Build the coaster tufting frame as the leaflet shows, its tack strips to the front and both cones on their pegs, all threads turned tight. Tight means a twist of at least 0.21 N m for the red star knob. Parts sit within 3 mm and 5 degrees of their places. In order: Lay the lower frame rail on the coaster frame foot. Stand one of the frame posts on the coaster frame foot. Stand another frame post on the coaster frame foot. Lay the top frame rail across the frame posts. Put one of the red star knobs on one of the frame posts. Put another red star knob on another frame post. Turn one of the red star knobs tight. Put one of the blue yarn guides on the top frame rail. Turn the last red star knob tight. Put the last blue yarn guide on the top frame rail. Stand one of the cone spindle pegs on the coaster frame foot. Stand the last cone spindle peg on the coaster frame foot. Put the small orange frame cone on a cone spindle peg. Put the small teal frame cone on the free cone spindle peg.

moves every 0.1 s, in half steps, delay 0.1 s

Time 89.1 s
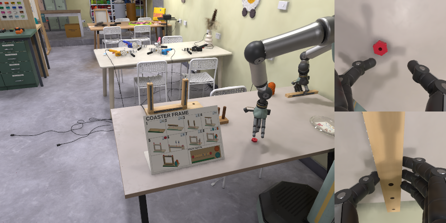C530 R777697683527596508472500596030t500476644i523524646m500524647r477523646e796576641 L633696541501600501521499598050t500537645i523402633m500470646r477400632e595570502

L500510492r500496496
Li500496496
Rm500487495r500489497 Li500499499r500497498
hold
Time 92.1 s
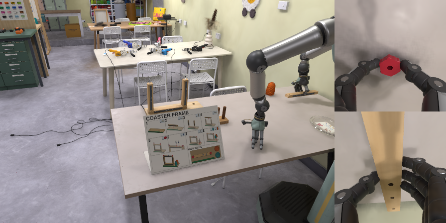C530 R777698683527596508472500596030t500475644i523523646m500523646r477523646e796576641 L632713538501600500518500598029t500524645i523398630m500478646r477400631e599580504

R500454497511498500500 L499488496i500506505m500510497r500506505
R501416496523496502500 L500470497i500506505r500507505
R503390494531496508500 L501450499t500492498i500507505m500511497
R504384493534496514500 L501434496503500503500i500507505r500504502
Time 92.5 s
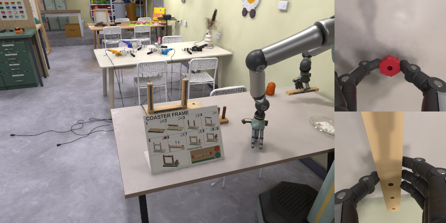C530 R776688683526595517471491595030t500475644i523523646m500523646r477523646e805570640 L632710538501600500518500598026t500523644i523405636m500479646r477407637e598578503

R503378494534494519500 L500414494513498507500r500504503
R501380493533492524500 L500404494521500512500i500505503r500505503
R501380493530492526500 L500404494523500514500
R503378494526492528500 L501414496520500511500m500512496r500501501
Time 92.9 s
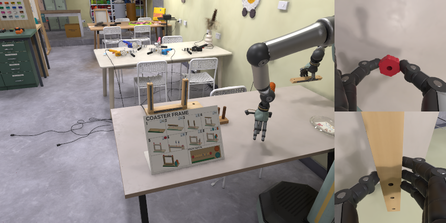C530 R777663683512590542470463588030t500475644i523523646m500523646r477523646e828556631 L632692537495600509518492598026t500522644i523412640m500479646r477412641e594568492

R501378499520492528500 L500448497513500507500i500503501r500502501
R501380499516494524500 L499482499506500503500
R501386499512494520500 Li500503502r500500499
R500402500510496515500i500489497m500488497r500489497e539476440 Li500504502r500501500
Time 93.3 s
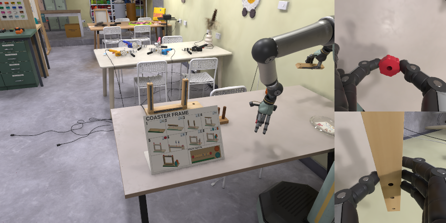C530 R777636682492582556475444579030t500475644i523523646m500523646r477523646e846543614 L632680537490598518519484597026t500522644i523417643m500479646r477416643e594562481

R501440499506498508500 Lr500502501
R500478497 Li500501500r500505502
Li500501500
Li500502501
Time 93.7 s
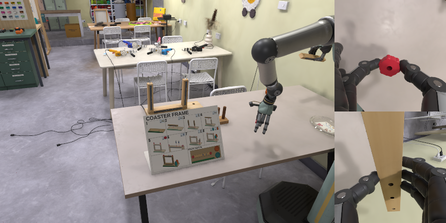C530 R777623682485579559478439576030t500475644i523523646m500523646r477523646e851539606 L632681537490598518519484597026t500522644i523420644m500479646r477418643e594562481

Lr500502501
hold
hold
B499503499
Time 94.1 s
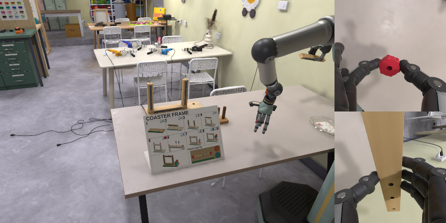C530 R777623682485579559478439576030t500475644i523523646m500523646r477523646e851539606 L632681537490598518519484597026t500522644i523422645m500479646r477422645e594562481

B498508498
Rt500519493i500490497 B498512498
B498516498
B497520497
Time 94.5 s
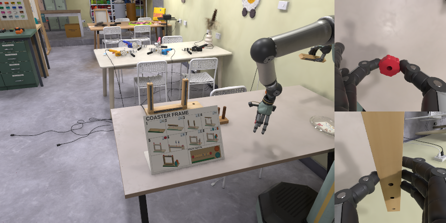C530 R776623680485579559478439576030t500475644i523523646m500523646r477523646e849539603 L629680535490598518519484597026t500522644i523422645m500479646r477422645e592562480

B496524496
B495527495
B494530495
B494534494
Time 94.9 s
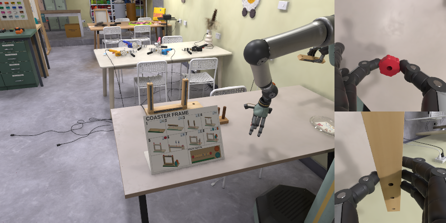C530 R769623671486579559479439576030t500475644i523523646m500523646r477523646e843539595 L621681529490598518521484597026t500522644i523422645m500479646r477422645e584562474

B493538494
B493541493
B492545492
B492548492
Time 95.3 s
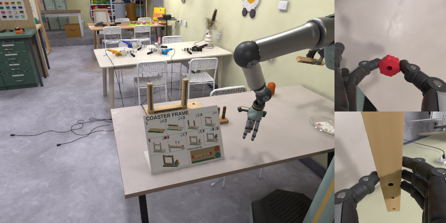C530 R760623659487579560481439577030t500475644i523523646m500523646r477523646e833539582 L609680520490598519523484596026t500522644i523422645m500479646r477422645e572562466

B491550492
B491554491
B490557490
R497494495 B490558490
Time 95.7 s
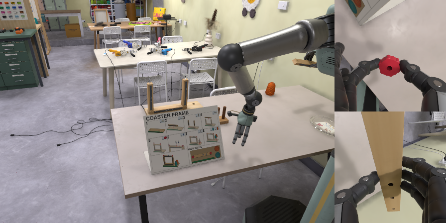C530 R747623642489579560483439577030t500475644i523523646m500523646r477523646e818539564 L593680507491598519525484595026t500522644i523422645m500479646r477422645e554562455

B490561490
B490564489
B489565489
B488568489
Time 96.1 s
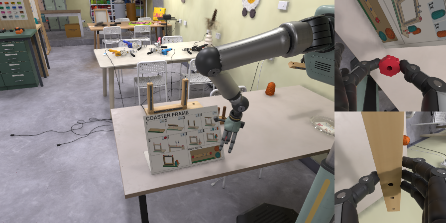C530 R731623623491579560485439578030t500475644i523523646m500523646r477523646e800539543 L572681493492598519528484595026t500522644i523422645m500479646r477422645e532562442

B488568489
B488571488
B488572488
B488573488
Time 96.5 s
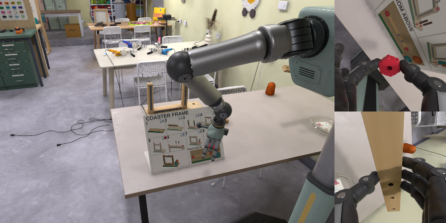C530 R712623602493579561488439578030t500475644i523523646m500523646r477523646e778539520 L549680478492598520531484594026t500522644i523422645m500479646r477422645e508562429

B488573487
B487574487
B487576487
B488575488
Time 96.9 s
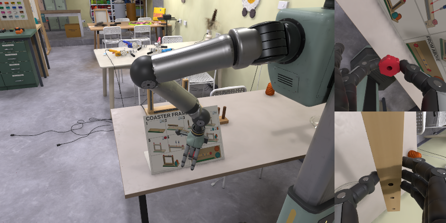C530 R692623581495579561491439579030t500475644i523523646m500523646r477523646e755539496 L524681463493598520535484592026t500522644i523422645m500479646r477422645e481562415

B488574488
B487574488
B487574487
B488572487
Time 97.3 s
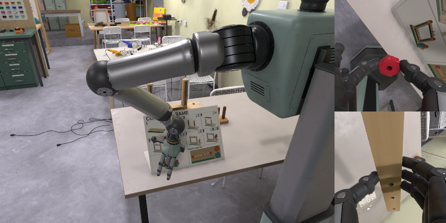C530 R669623560498579561494439579030t500475644i523523646m500523646r477523646e729539473 L497681448494598520538484591026t500522644i523422645m500479646r477422645e452562402

L501498498 B488572488
B488572488
B488569488
B488568489
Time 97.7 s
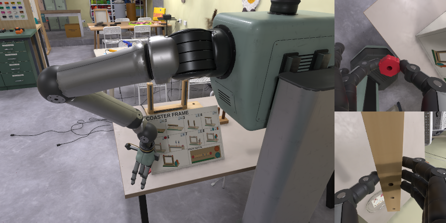C530 R648623540500579561497439579030t500475644i523523646m500523646r477523646e704539451 L471681435495598520542484589026t500522644i523422645m500479646r477422645e425562391

B489566489
B489564489
B489563489
B490560490
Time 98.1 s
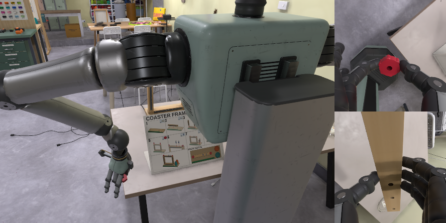C530 R627623523502579561500439579030t500475644i523523646m500523646r477523646e680539432 L448681424495598520545484588026t500522644i523422645m500479646r477422645e399562382

B491559490
B491555491
B491553491
B491549492
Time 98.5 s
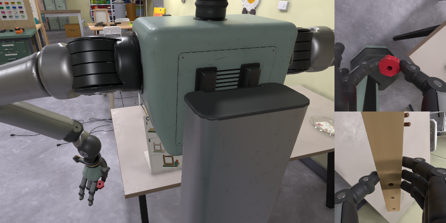C530 R608623509504579561502439579030t500475644i523523646m500523646r477523646e659539416 L426681416496598521547484587026t500522644i523422645m500479646r477422645e376562374

B492546492
B492543493
B493540493
B494536494
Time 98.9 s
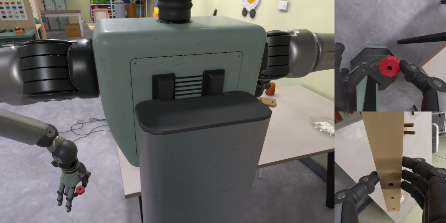C530 R594623498505579561504439579030t500475644i523523646m500523646r477523646e641539403 L409681409497598521549484585026t500522644i523422645m500479646r477422645e357562369

B494533494
B495529495
B496526496
B496522496
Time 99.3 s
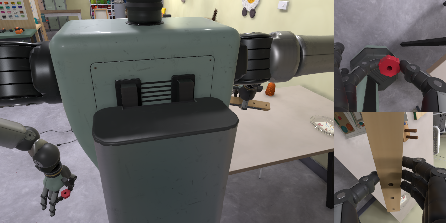C530 R583623491507579561505439579030t500475644i523523646m500523646r477523646e628539395 L397681405497598521551484585026t500522644i523422645m500479646r477422645e344562365

B496518497
B497515498
B498510498
Lt500494499m500513496 B499506499
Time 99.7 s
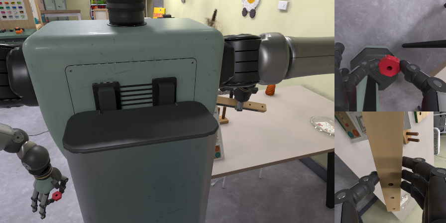C530 R577623487507579561506439579030t500475644i523523646m500523646r477523646e621539390 L391681402497598521552484584026t500522644i523422645m500479646r477422645e336562363

B500503500
B502506499
B506513498
B511523498
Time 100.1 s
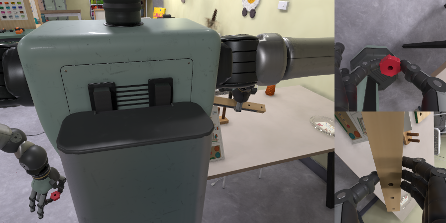C530 R576623486507579561506439579030t500475644i523523646m500523646r477523646e619539389 L389680402497598521552484584026t500523645i523422645m500480646r477422645e334562363

B515533497
B519542496
Lt500492497m500511496 B521549496
B523553495
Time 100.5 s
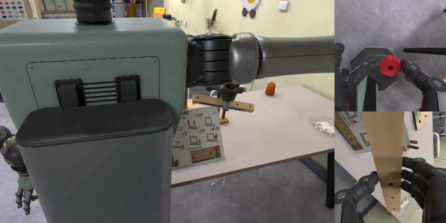C530 R560623489508579561507439579030t500475644i523523646m500523646r477523646e604540391 L372681407497598521553484583026t500523645i523422645m500480646r477422645e320562367

B526558494
B527560494
B527561494
B527559494
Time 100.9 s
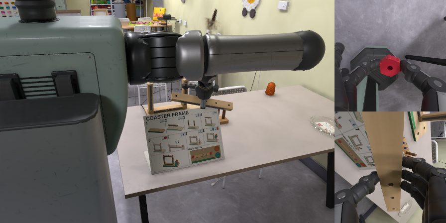C530 R536623493509579560508439579030t500475644i523523646m500523646r477523646e579539394 L346680414497598521554484583026t500523644i523422645m500480646r477422645e294562375

B526557495
B524555495
B521547496
B518541496
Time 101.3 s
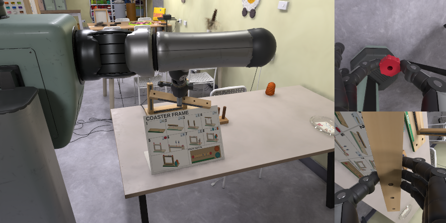C530 R511623497510579560509439579030t500475644i523523646m500523646r477523646e552539397 L320681421498598521555484582026t500523644i523422645m500480646r477422645e267562383

B514532497
B510524498
B507514499
B504505499
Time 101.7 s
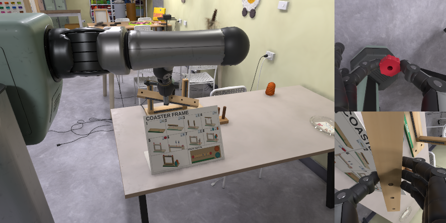C530 R498622499510579560510439579030t500475644i523523646m500523646r477523646e537539399 L307681425498598521556484581026t500523644i523422645m500480646r477422645e252562388

B506503499
B514507498
B524512496
B534517495
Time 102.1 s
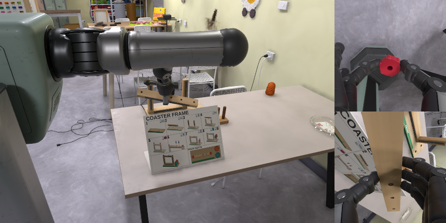C530 R498623501510579560511439578030t500475644i523523646m500523646r477523646e534539402 L306680428498598521557484581026t500523644i523422645m500480646r477422645e248562392

B542521495
B548524494
B552526493
B556528492
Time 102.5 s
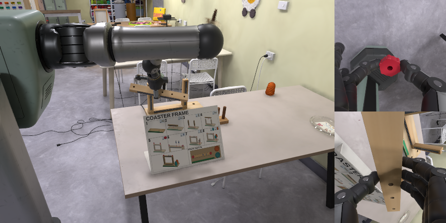C530 R486623518512579560512439578030t500475644i523523646m500523646r477523646e523539416 L293681448499598521558484580026t500523644i523422645m500480646r477422645e237562409

B557528492
B558529492
B557528492
B555527493
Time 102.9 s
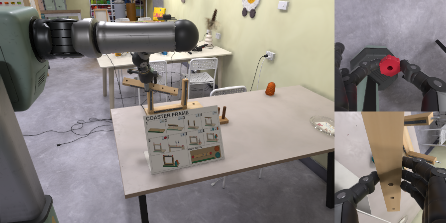C530 R473623538513579560514439578030t500475644i523523646m500523646r477523646e508539435 L279680473499598521560484578026t500523644i523422645m500480646r477422645e222562436

B549524493
B543522494
B537519495
B528514496
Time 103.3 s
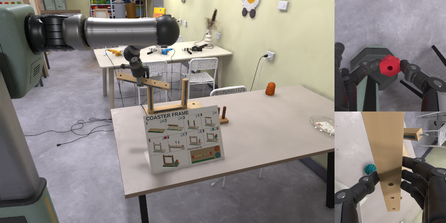C530 R462623556514579559515439578030t500475644i523523646m500523646r477523646e495539452 L267681494500598521561484577026t500523644i523422645m500480646r477422645e209562459

B521510497
B510505499
B504501500
B506499499
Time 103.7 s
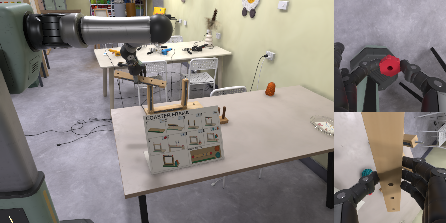C530 R459623562515579559516439578030t500475644i523523646m500523646r477523646e489539459 L263681502500598521562484577026t500523644i523422645m500480646r477422645e204562469

B513498497
B521497496
B528496495
B535495494
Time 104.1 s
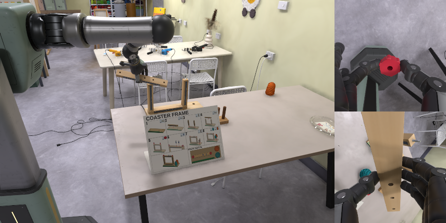C530 R461622566515579560517439577030t500475644i523523646m500523646r477523646e490539464 L264680508500598521563483576026t500523644i523422645m500479646r477422645e204562475

B541495493
B546494493
B550493492
B553492491
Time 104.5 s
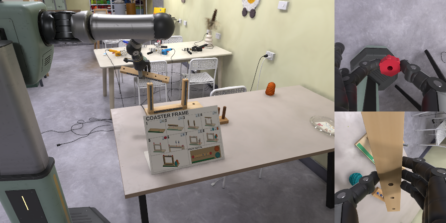C530 R464623583516579559518439577030t500475644i523523646m500523646r477523646e491539479 L266681529500598521564484575026t500523644i523422645m500479646r477422645e206562496

B556492490
B559492490
B561491489
B560491489
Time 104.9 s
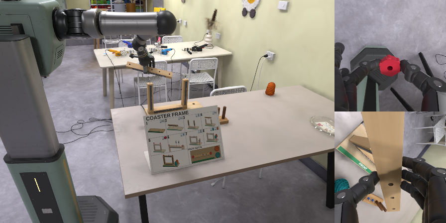C530 R470623605518579558520439577030t500475644i523523646m500523646r477523646e493539499 L270680557501598521566484573026t500523644i523422645m500479646r477422645e209562524

B561491490
B560492490
B556492490
B554492491
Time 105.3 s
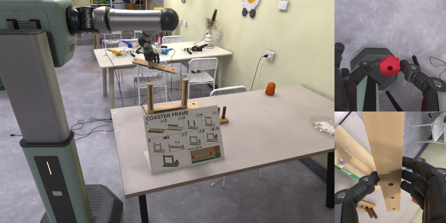C530 R476623628520579558523439576030t500475644i523523646m500523646r477523646e496539521 L276681586502598521569484571026t500523644i523422645m500480646r477422645e213562555

B549493492
B546494492
B541494493
B535495494
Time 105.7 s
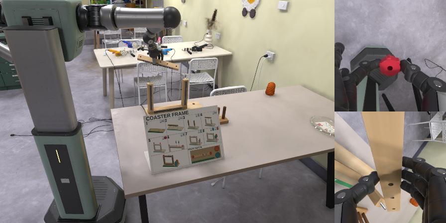C530 R482623646521579557525439575030t500475644i523523646m500523646r477523646e499539539 L280680609502598521570484569026t500523644i523422645m500480646r477422645e217562581

B528496495
B523497496
B515498497
B508499499
